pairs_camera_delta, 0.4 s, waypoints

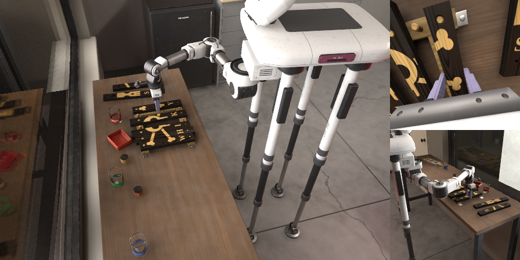R -195 -127 1650, 1 73 69, -26 -66 70, 41. Base. Camera 1073, 0 -73 -69

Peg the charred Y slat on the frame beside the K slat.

position x=+0 y=+1 z=+0 grip=+15 | base forward=+0 left=+0 turn_left=+0.0
